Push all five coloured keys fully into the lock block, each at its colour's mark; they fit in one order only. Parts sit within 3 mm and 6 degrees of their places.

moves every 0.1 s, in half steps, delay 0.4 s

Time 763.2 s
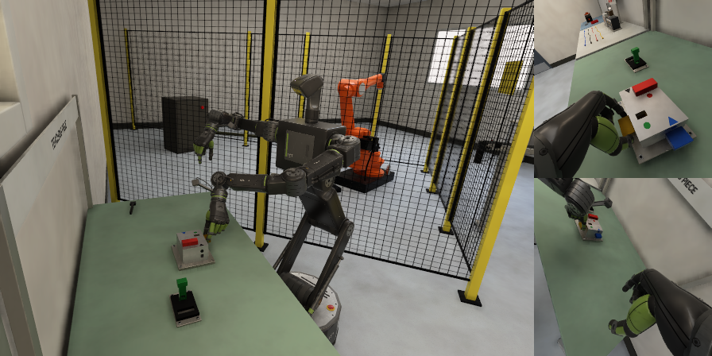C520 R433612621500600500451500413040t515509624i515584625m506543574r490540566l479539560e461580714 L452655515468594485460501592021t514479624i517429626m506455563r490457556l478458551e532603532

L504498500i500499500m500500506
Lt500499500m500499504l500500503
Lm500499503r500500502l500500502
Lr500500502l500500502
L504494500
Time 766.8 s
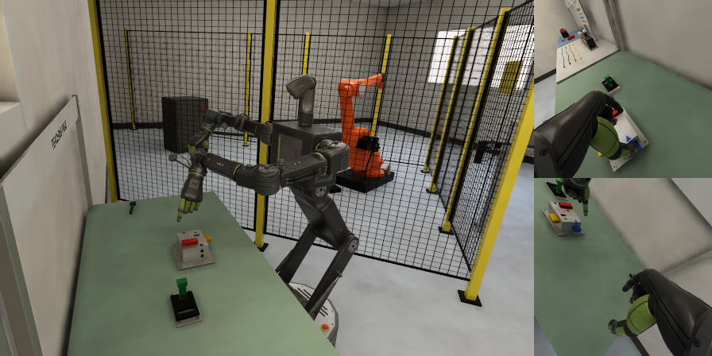C520 R426612620500600500434500425040t515509624i515584625m506543574r490540566l479539560e473580706 L427632513466594493480500598043t515493624i515413625m506456574r490460566l478461559e506592506

L519502436501530492500t500495500i500504500m499500500
L522502424501538490500t501487499i501512499m500500499r500500499l501500499
L524502414499544488500t500502500i500498500m500500501r500500501l501500500
L523502412499548488500e565488435
L525502410499550488500r500500501e566486441
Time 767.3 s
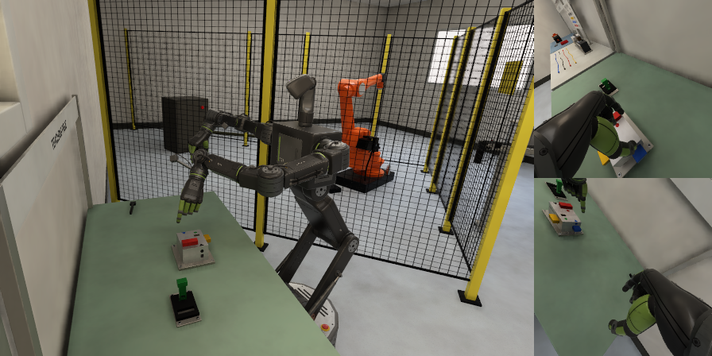C520 R426612621500600500434500425040t515509624i515584625m506543574r490540566l479539560e473580706 L429632509468595496490501600034t515487624i515420625m506456574r490460566l478461559e508592501

L525502410497548488500e562490451
L523502410495548490500e559494459
L523502412493548490500e552494468
L525502412493548490500e544494475
L523504412491548491500e539492479
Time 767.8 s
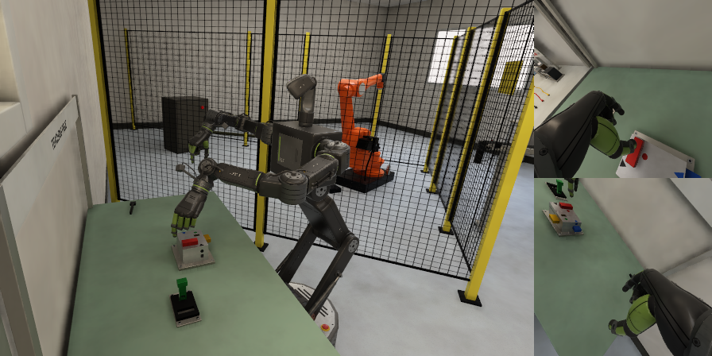C520 R426612621500600500434500425040t515509624i515584625m506543574r490540566l479539560e473580706 L435633485480598507534500594034t515488624i515419625m506456574r490460566l479461559e525590483

L525504410491550491500
L526502414489548493500
L522504418490544495500
L519514432492538495500
L513522457494526496500
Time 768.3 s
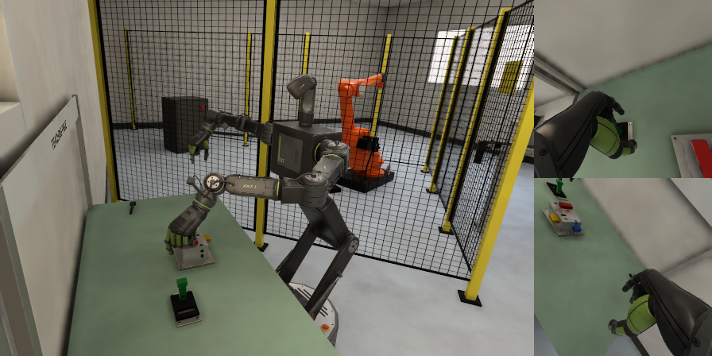C520 R426612621500600500434500425040t515509624i515584625m506543574r490540566l479539560e473580706 L442635460494600506572500570035t515488624i515419625m506456574r490460566l479461559e539587474

L507526481496512498500
L506518496498504500500
hold
hold
hold
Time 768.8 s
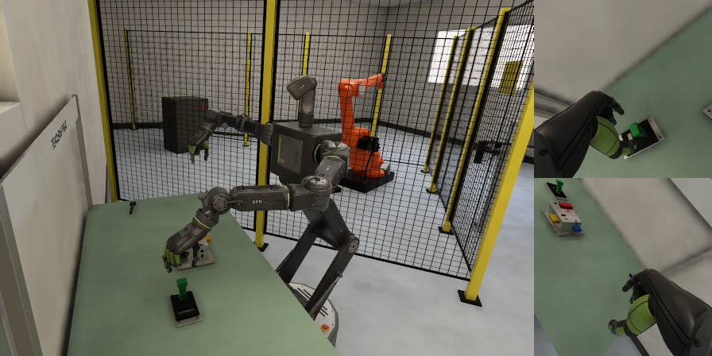C520 R426612621500600500434500425040t515509624i515584625m506543574r490540566l479539560e473581706 L446639443500600501591500542035t515488624i515419625m506456574r490460566l479461559e541589473

L502520500t500494500i500505500
L500538498
L500542498i500505500
L502532500t500496500i500505500
L504520500t500497500i500505500
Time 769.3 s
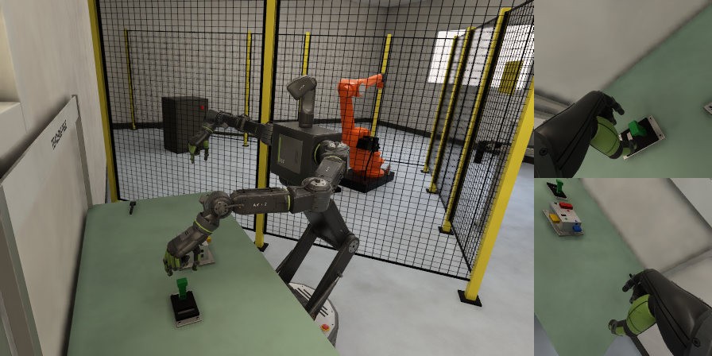C520 R426612621500600500434500425040t515509624i515584625m506543574r490540566l479539560e473581706 L446641442499600500591500542035t515488624i515419625m506456574r490460566l479461559e542591474

Lt500497500i500505500
Lt500497500i500505500
Lt499496500i499505500
Lt499496500i499505500
Lt500496500i500505500
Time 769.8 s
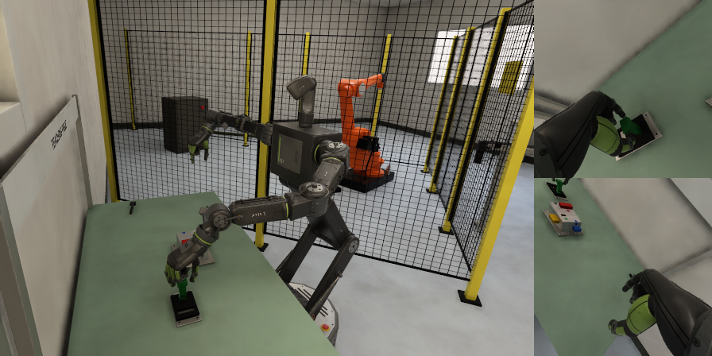C520 R426612621500600500434500425040t515509624i515584625m506543574r490540566l479539560e473581706 L446650442500600500591500542024t516481624i515427625m506456574r490460566l479461559e541595475

Lt500496500i500505500
Lt500496500i500506500
Lt500499500i500502500
Lt501485496i502516495m500500498r500500498l500500499
Lt503470489i505529487m500500497r500500497l500500497
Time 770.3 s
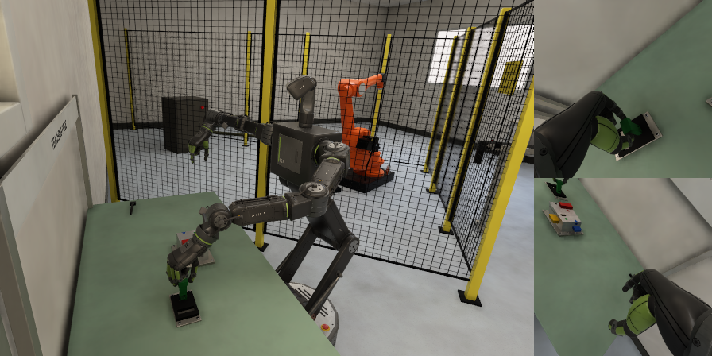C520 R426612621500600500434500425040t515509624i515584625m506543574r490540566l479539560e473581706 L446650442500600500591500542015t515476624i515434626m506456574r490460566l479461559e541595475

Lt505461483i508537480
Lm500500497r500500497
L504494502t505461483i505538480m500500497r500500497l501499498
L504480502m500500497l501499498
L502462500m500500497r500500497l501499498
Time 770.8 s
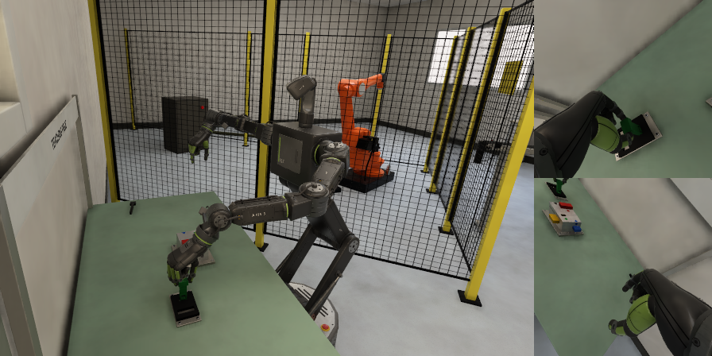C520 R426612621500600500434500425040t515509624i515584625m506543574r490540566l479539560e473581706 L446650442500600500591500542012t515473624i517437626m506456572r490460564l479460557e541595475

L502442500m500500497l500500498e500470496
L502428500m500500497r500499497l500500498e496462494
L502424500e494462494
L504432502m500500497r500499498l500499498
L502444500
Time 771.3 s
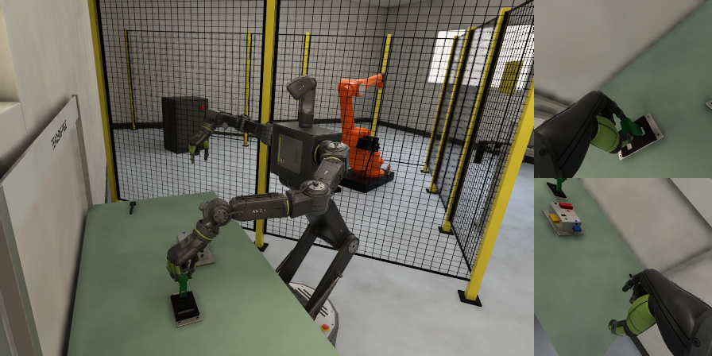C520 R426612621500600500434500425040t515509624i515584625m506543574r490540566l479539560e473581706 L446644442500600500591500542011t515473624i516437625m506456568r490460560l479459554e541593474

L502462500m500499498r500499498
L502480500
hold
Lm500499499r499499499
hold
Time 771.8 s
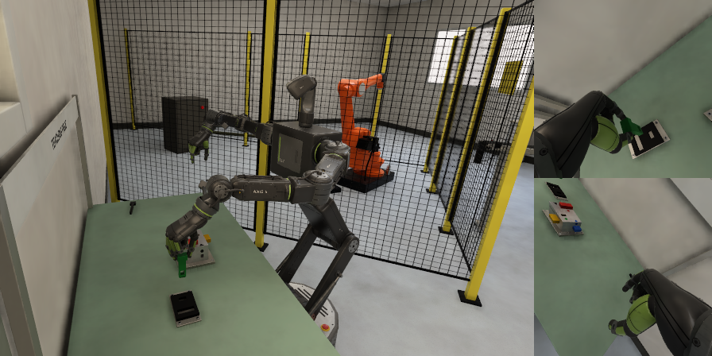C520 R426612621500600500434500425040t515509624i515584625m506543574r490540566l479539560e473580706 L446627442500600500591500542011t515473624i516437625m507456564r490459557l478459552e541585473

L502496506
L502496524
L500494548
L500494578500498498500
L498492600502498498500
L497490615e498490500
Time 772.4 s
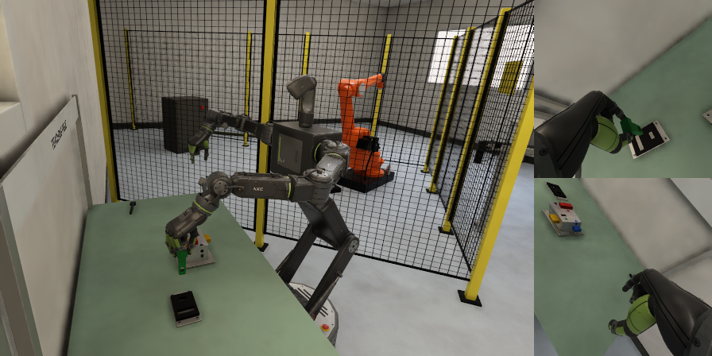C520 R426612621500600500434500425040t515509624i515584625m506543574r490540566l479539560e473580706 L446626443500600500591500542012t515473624i516437625m507454563r490458556l478459551e541584473

L495490619
L495490621502500500500
L497490621
L497488621
L497492617502498498500e455488521
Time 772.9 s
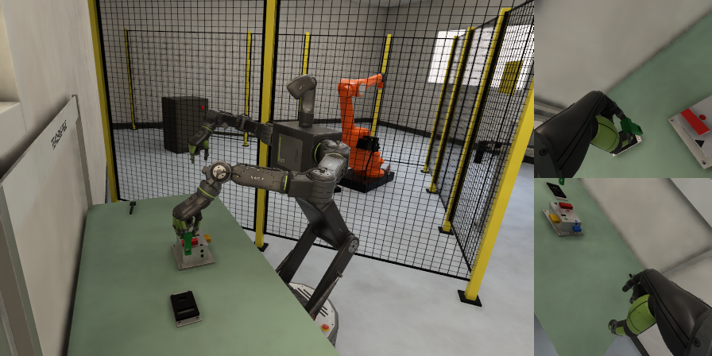C520 R426611621500600500434500425040t515509624i515584625m506543574r490540566l479539560e473580706 L445624468500600501591500542012t515473624i516437625m507454563r490458556l478459551e543583472

L496502607
L499514588502500500500t506461482i507537480r500499500
L502526550
L503534516
L502522500
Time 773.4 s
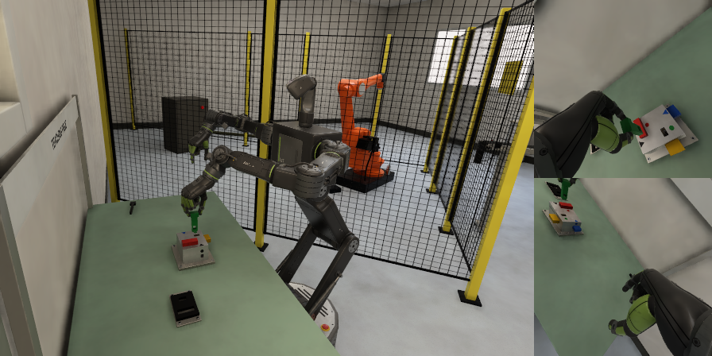C520 R426612621500600500434500425040t515509624i515584625m506543574r490540566l479539560e473580706 L443622498501600502590499543012t515473624i516437625m507454563r490458556l478459551e535581476

hold
hold
hold
L502506498500502500500
L502514496
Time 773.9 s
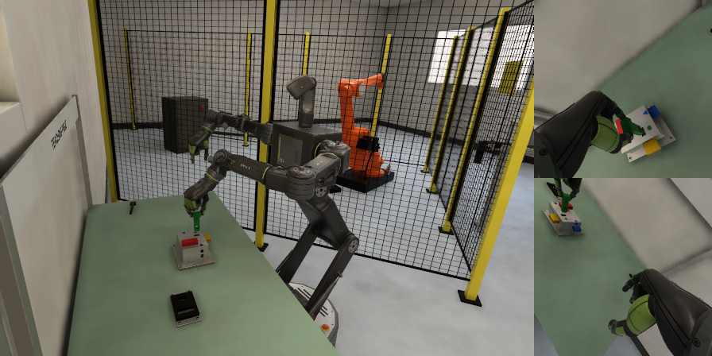C520 R426612621500600500434500425040t515509624i515584625m506543574r490540566l479539560e473581706 L443629511501600502590498543012t515473624i516437625m507454563r490457556l478459551e530584479

L504516496
L504514498
L504514500
L502514500
L502514500
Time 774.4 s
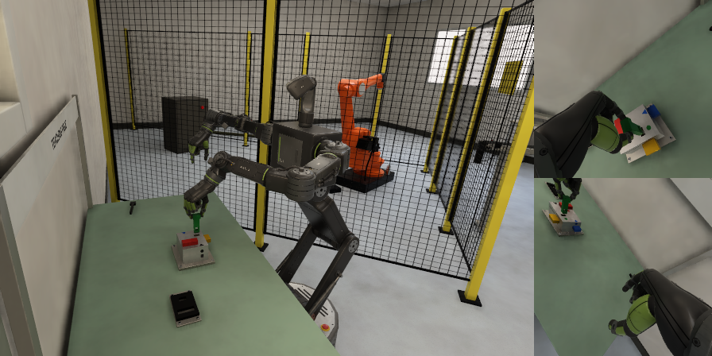C520 R426612621500600500434500425040t515509624i515584625m506543574r490540566l479539560e473581706 L442631510501600502591498542012t515473624i516437625m507454563r490457556l478459551e530585479

L502512500
L504512500
hold
hold
hold
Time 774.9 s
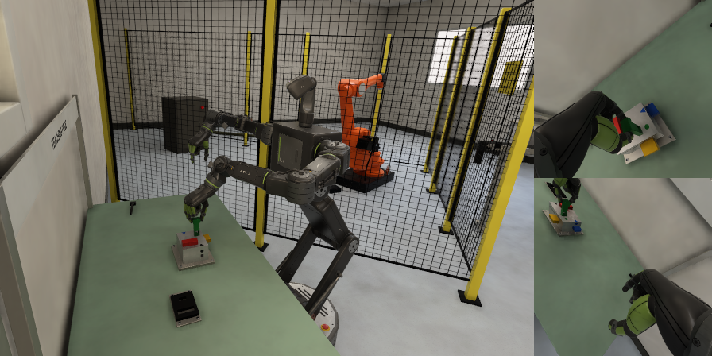C520 R426612621500600500434500425040t515509624i515584625m506543574r490540566l479539560e473581706 L442635510501600502591498542012t515473624i516437625m507454563r490457556l478459551e531588479

L504516500
L504528500
L506540500
L504544500e502516502
L504546500
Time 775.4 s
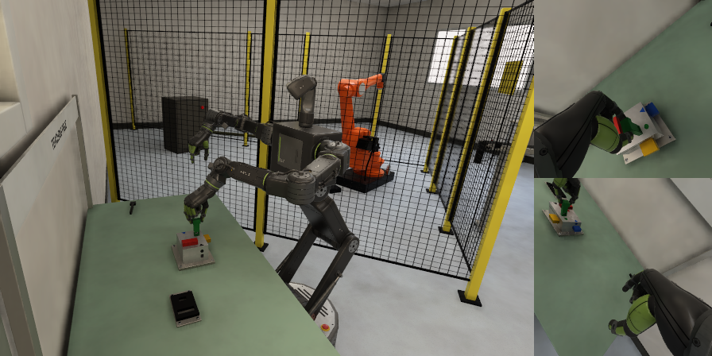C520 R426612621500600500434500425040t515509624i515584625m506543574r490540566l479539560e473581706 L442635510501600502591498542012t515473624i516437625m507454563r490457556l478459551e531588479

L504544500
L504538500
L504528500
L504518500
hold
